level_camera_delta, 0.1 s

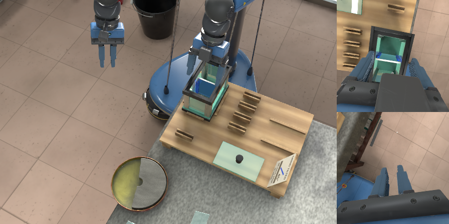R -216 912 739, -12 93 -35, -97 -19 -15, 22. L 81 914 682, -14 95 -28, -88 1 47, 82. Base. Camera 1091, -3 85 52, 100 3 0

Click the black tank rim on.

R501499502500500500500 L484502517500500500500 B500500500
